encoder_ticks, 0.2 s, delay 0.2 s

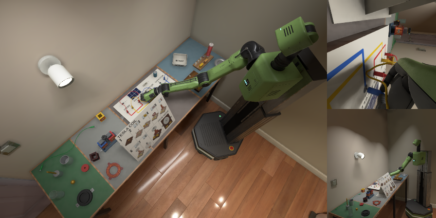R joints 34 6 44 -13 -64, 738 -271 57, 58 -62 -52, 73 68 1, 0, tips 16 35 107, 19 54 109, 7 44 63, -10 42 56. Torso joints 722. Base. Camera 702 442 1238, -9 -43 -90, -98 18 1
2435,2114,2554,1897,1319,0,16,35,107,19,54,109,7,44,63,-10,42,56,722,0,0,2048

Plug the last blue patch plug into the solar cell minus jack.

2441,2114,2513,1925,1318,0,20,57,94,23,34,94,7,44,63,-10,43,56,722,0,0,2048
